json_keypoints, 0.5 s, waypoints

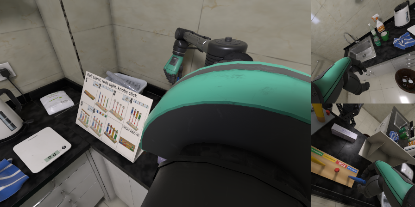R 255 -740 1028, -8 -33 -94, 24 91 -35, 11, tips 15 28 124, 15 65 125, 6 43 74, -10 40 66, -22 39 60. L 386 300 1181, -1 0 -100, -99 -14 1, 30, tips 15 -24 125, 24 -69 126, 6 -69 126, -10 -41 66, -21 -39 59. Base. Head -63 38. Camera 51 -77 1432, 34 -70 -63, -89 -45 2
{"right": {"points": [264.7, -699.9, 1140.7, 250.7, -754.4, 1033.5, 258.4, -725.9, 1022.7], "thumb": [15.3, 27.9, 124.2], "index": [15.5, 65.4, 125.4], "middle": [6.4, 43.3, 74.3], "ring": [-10.2, 40.2, 65.9], "little": [-21.5, 39.3, 59.5]}, "left": {"points": [387.3, 299.9, 1300.9, 361.5, 296.8, 1181.1, 411.2, 303.9, 1180.7], "thumb": [14.7, -24.1, 124.6], "index": [24.2, -69.4, 125.9], "middle": [6.0, -69.3, 125.6], "ring": [-10.3, -40.5, 66.4], "little": [-21.2, -39.3, 59.3]}, "base": [0.0, 0.0, 0.000], "head": [-1.101, 0.667]}

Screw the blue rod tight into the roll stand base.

{"right": {"points": [237.7, -701.5, 1140.9, 258.3, -753.5, 1033.6, 247.0, -726.4, 1022.9], "thumb": [15.5, 28.4, 124.2], "index": [15.3, 66.0, 125.3], "middle": [6.4, 43.4, 74.5], "ring": [-10.2, 40.2, 65.6], "little": [-21.3, 39.4, 59.7]}, "left": {"points": [387.6, 300.0, 1300.8, 361.9, 297.0, 1181.0, 411.2, 303.9, 1180.6], "thumb": [14.8, -23.8, 124.5], "index": [24.2, -68.7, 125.9], "ring": [-10.3, -40.6, 66.5], "little": [-21.6, -39.3, 58.6]}}
